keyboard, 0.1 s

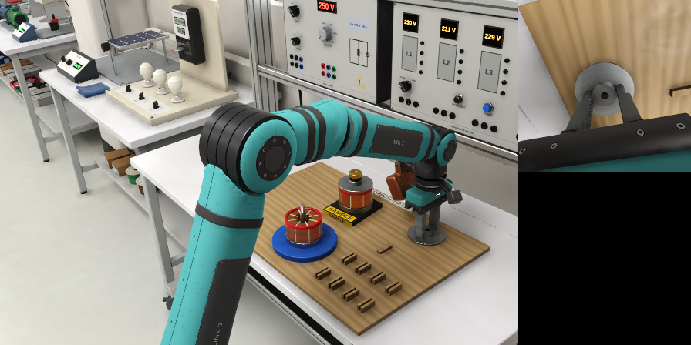R 338 766 1075, 0 100 0, -82 0 -58, 35. Camera 796, -4 47 88, 100 9 0

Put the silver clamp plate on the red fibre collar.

> a2 r7 x35
